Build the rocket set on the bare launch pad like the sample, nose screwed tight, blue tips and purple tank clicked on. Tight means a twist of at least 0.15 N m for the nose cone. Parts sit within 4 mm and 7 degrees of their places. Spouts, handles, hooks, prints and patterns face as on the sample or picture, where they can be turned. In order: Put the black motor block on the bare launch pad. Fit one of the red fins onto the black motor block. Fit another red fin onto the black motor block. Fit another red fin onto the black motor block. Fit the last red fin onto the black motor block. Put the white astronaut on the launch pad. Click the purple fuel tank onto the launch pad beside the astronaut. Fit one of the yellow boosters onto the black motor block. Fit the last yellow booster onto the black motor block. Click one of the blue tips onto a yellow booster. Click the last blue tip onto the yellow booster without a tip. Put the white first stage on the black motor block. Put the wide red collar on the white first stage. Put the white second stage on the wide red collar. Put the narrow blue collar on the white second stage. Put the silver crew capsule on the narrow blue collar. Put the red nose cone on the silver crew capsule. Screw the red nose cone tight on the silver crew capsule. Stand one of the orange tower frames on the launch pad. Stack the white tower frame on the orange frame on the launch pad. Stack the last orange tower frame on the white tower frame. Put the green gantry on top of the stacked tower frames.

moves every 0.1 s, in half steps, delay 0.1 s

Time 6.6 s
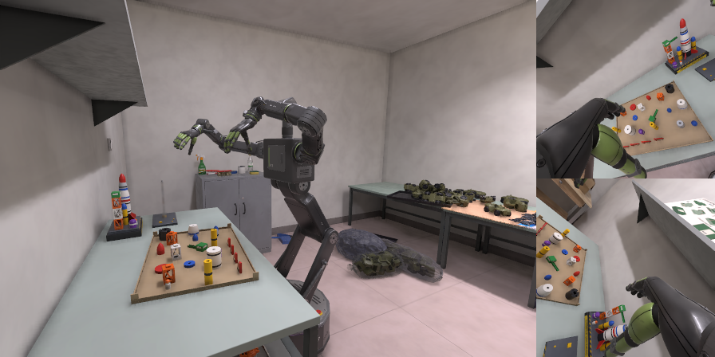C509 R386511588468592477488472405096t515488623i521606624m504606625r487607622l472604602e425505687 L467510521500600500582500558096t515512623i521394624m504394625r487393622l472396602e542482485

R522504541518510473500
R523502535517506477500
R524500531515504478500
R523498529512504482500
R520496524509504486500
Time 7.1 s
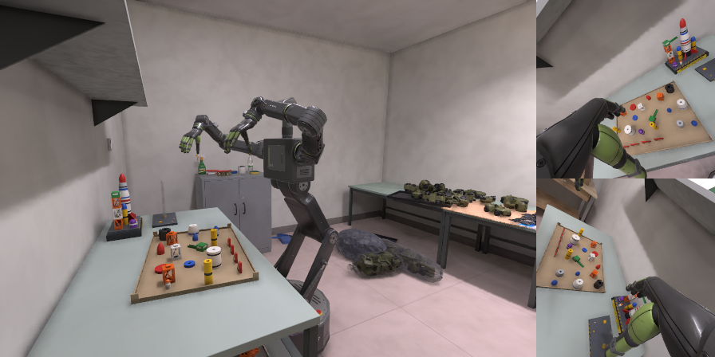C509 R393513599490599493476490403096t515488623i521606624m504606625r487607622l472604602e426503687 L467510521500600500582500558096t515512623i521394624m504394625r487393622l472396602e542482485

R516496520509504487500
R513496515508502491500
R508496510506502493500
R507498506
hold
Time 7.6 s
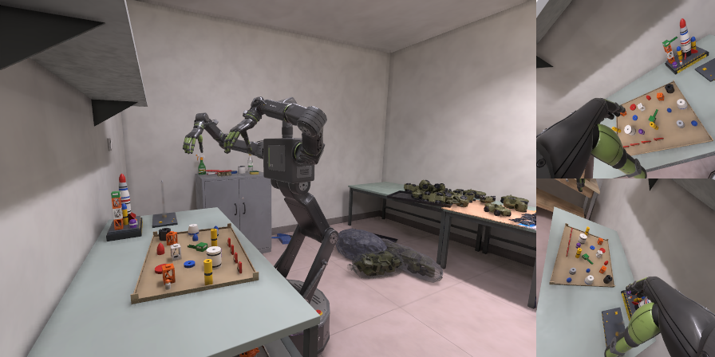C509 R396513604500600499473499404096t515488623i521606624m504606625r487607622l472604602e426502687 L467510521500600500582500558096t515512623i521394624m504394625r487393622l472396602e542482485

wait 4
R504496499
hold
hold
R504496499
hold
R502498498t500505501i500495501m500494500r500494500l500496502 L502498498
R502506490500502498500t500512501i500488501m500488500r500488500l500491505 L502500488500502500500
R500518480498506498500t500512501i500486501m500488500r500488500 L504502472500504500500
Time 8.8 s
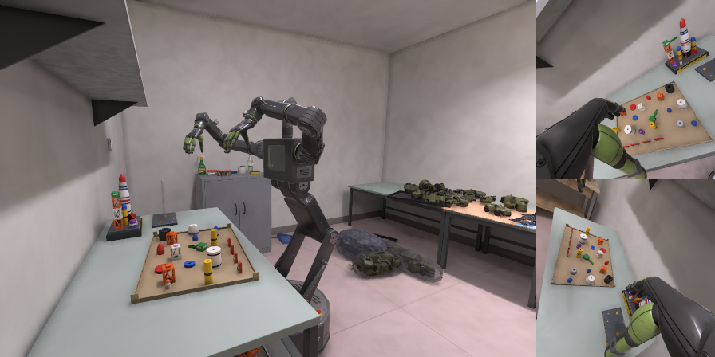C509 R396513604500600499473499404096t515489623i521604625m504605625r488605622l472603603e426502687 L467510521500600500582500558096t515512623i521394624m504394625r487393622l472396602e542482485

R498536461497512495500t500512500i500489500m500488500r500488500l501494503 L506504450500508500500
R495550444498518491500t500508501i500497500m500498500r500494500l501495502 L508506432500510502500
R494562431498520489500t501529498i500486500m500492500r500496500l500494502 L507508416500514502500
R493568425496522491500t500508500i500496500m500497500r500498500e481506463 L509510404500516500500
R493574423494524491500t501524496i500486499m500490499 L513510398500516500500
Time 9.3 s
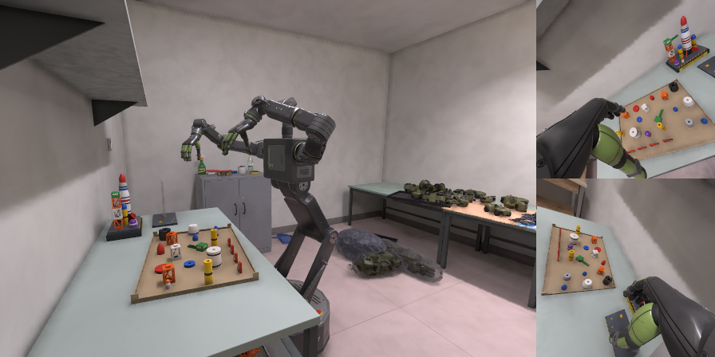C509 R395524592506600497461500408061t515512625i521586626m504590625r488589622l473592608e422504682 L468512506500600500586500550096t515512623i521394624m504394625r487393622l472396602e551490481

R493572423492524490500t499486500i500506500m500501500 L516510401500518502500
R491572425492524490500i500507500m500502500 L522510404500520502500
R491572425494526491500 L526512405500520502500
R491574425493526493500 L531512406500520500500e536518501
R491574425491524492500 L539512410498520500500
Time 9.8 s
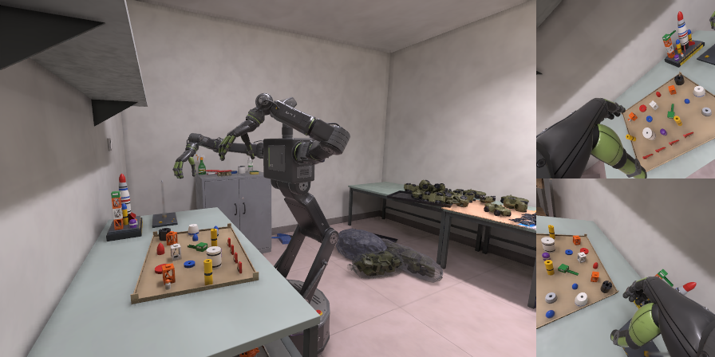C509 R392545570515598489441500419064t515508625i521587626m504587625r488588622l472589609e416508668 L472515478500600501594500535096t515512623i521394624m504394625r487393622l472396602e564500478

R492574427489524492500e487528436 L550512416498520502500
R491572427489524492500e489526432 L558512424500522502500
R491572427491524494500 L569512432500524500500
R491574425491526494500 L576516438498524500500
R491572425489526494500 L583514445498524500500
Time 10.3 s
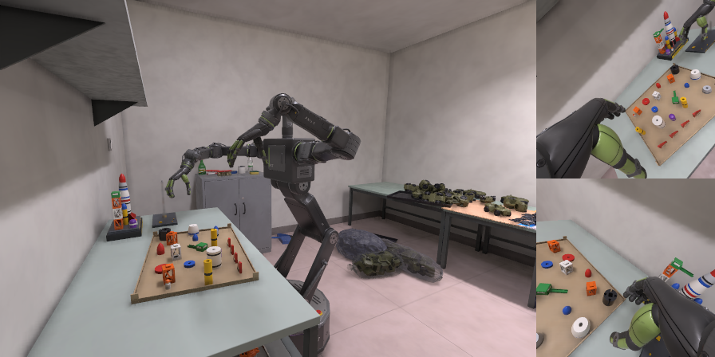C509 R388568545519595476423500437066t515506624i521587626m504587625r488588622l472589609e413519646 L489520453500600501599500512096t515512623i521394624m504394625r487393622l472396602e576506480

R490572429489524494500 L585512454498522500500
R491564435491522496500 L579512465500520500500
R493554445491520496500 L566508475500518500500
R494540462493516496500 L548504483498512500500
R495524476496510499500e511514466 L532502492498506500500
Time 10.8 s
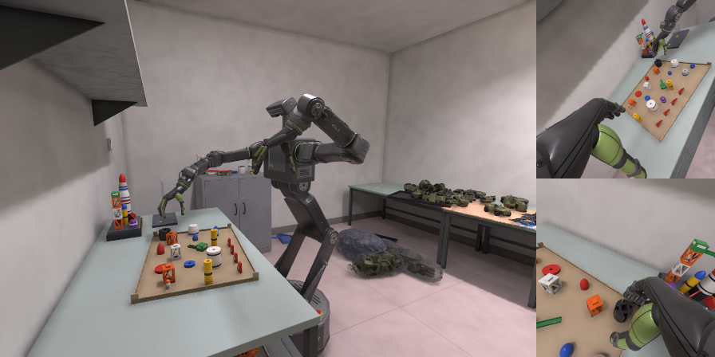C509 R386585528519592465412500452066t515506624i521587626m504587625r488588622l472589609e416529631 L508524442500600501600500495096t515512623i521394624m504394625r487393622l472396602e582509482

R496508489e506502479 L515500499
R498500500 L504498501500502500500
hold
hold
hold
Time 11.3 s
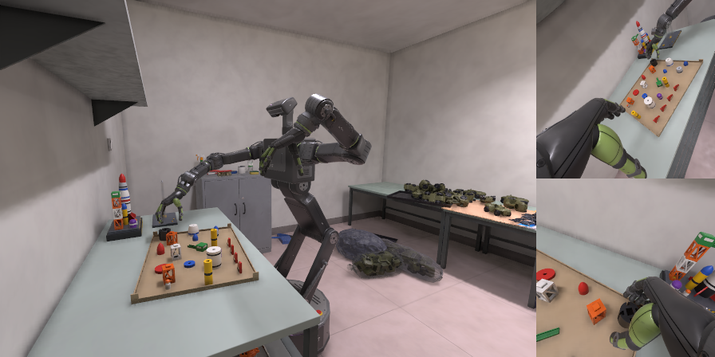C509 R385589524518591463410500456066t515506624i521587626m504587625r488588622l472589609e417531626 L513525440500600501600500491096t515512623i521394624m504394625r487393622l472396602e584509482

L501496504
R499496504498502500500
R499496506
R501498506500500500500
hold
hold
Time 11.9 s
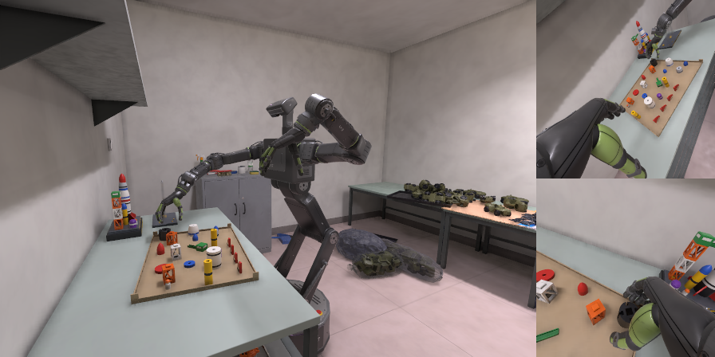C509 R385588524518591463410500457066t515506624i521587626m504587625r488588622l472589609e417531627 L513525440500600501600500491096t515512623i521394624m504394625r487393622l472396602e584509482

hold
B502496502
B507486508
B513474514
B515470516
R490502508 B512476512
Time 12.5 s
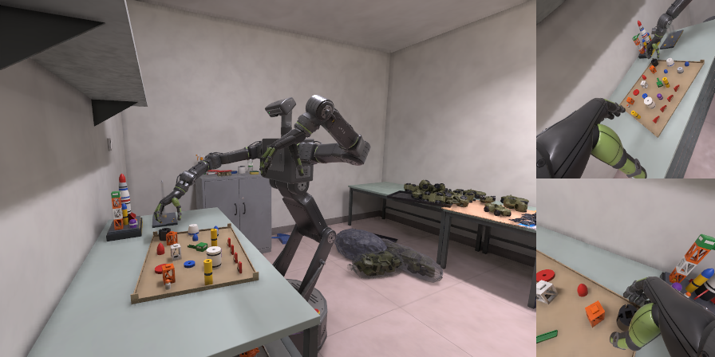C509 R383588523518591463411499454066t515506624i521587626m504587625r488588622l472589609e411531627 L512525442499600501600501494096t515512623i521394624m504394625r487393622l472396602e581509486

hold
hold
hold
hold
hold
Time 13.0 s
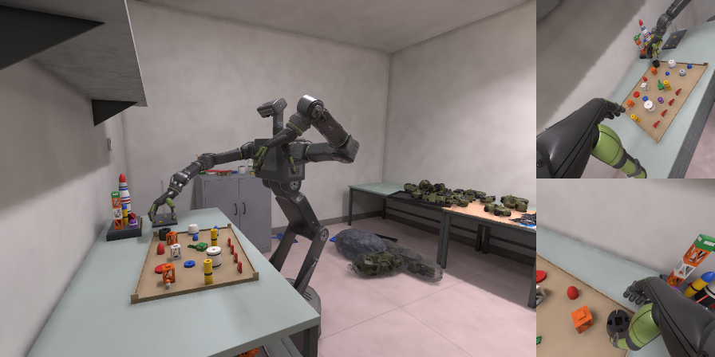C509 R378588524519591463412499452066t515506624i521587626m504587625r488588622l472589609e405531628 L509525446500600501600500496096t515512623i521394624m504394625r487393622l472396602e578509491

hold
hold
hold
hold
hold
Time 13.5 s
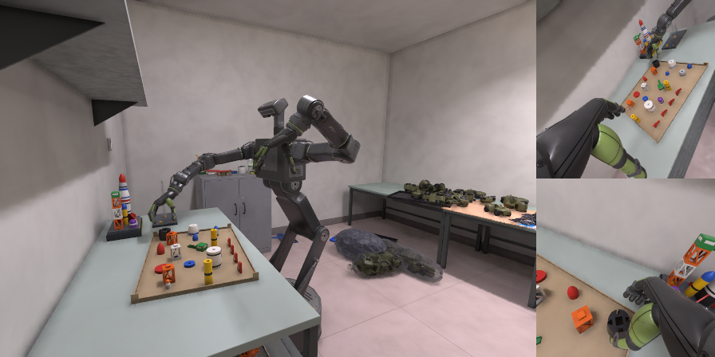C509 R377589525520591463412500453066t515506624i521587626m504587625r488588622l472589609e405531628 L507525446500600501600500495096t515512623i521394624m504394625r487393622l472396602e578509491

R502504502 L502498502
R497516505
R497530505
R501540504500500502500
R502544502
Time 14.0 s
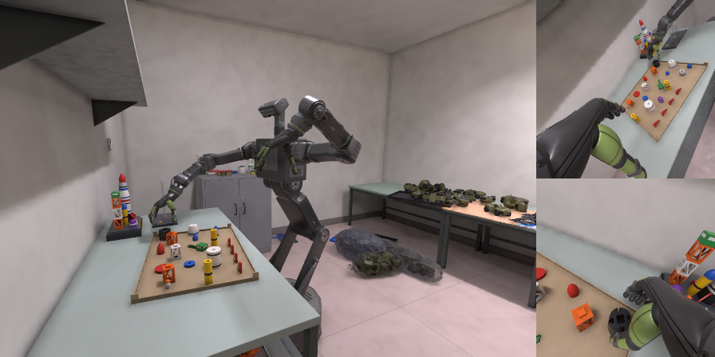C509 R377592524519591463412500453066t515506624i521587626m504587625r488588622l472589609e405533627 L508525446500600501600500496096t515512623i521394624m504394625r487393622l472396602e578509491

R502542502
R502528502
R502514502
hold
hold
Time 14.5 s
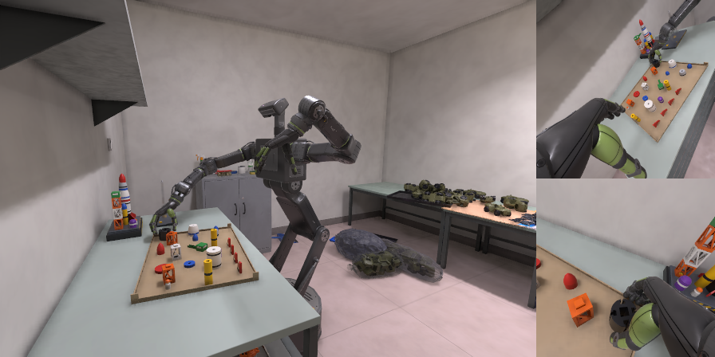C509 R377602524519591464412499453066t515506624i521587626m504587625r488588622l472589609e408538626 L508525445500600501600500496096t515512623i521394624m504394625r487393622l472396602e578509491

hold
R499498504t500512500i500489500m500488500r500488500l500488500
R497498505
Rt500510500i500490500m500493500r500494500l500495500
R499498504500502498500t500499500i500499500m500499500r500495500l500497500
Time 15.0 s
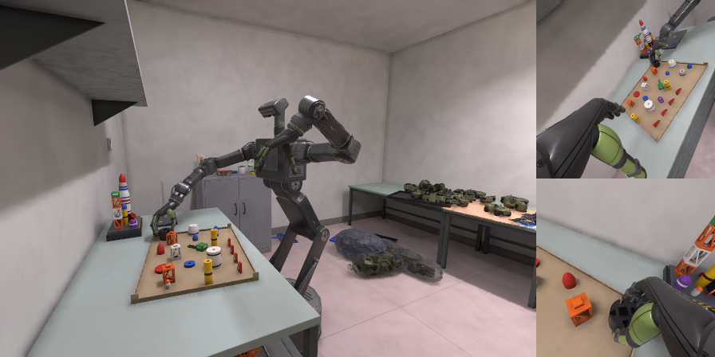C509 R377602525518591464412499453048t515515625i521578626m504578625r488577622l472578609e408539626 L508525446500600501600500496096t515512623i521394624m504394625r487393622l472396602e578509491

Rt501508499i500496499m500498499r500496500l500497500
Rt502519497i500491499m500495499
Rt502526494i499487497m500494498
Ri499487498m500493499
Rt501525494i499484497m500490498r500497500l501497500
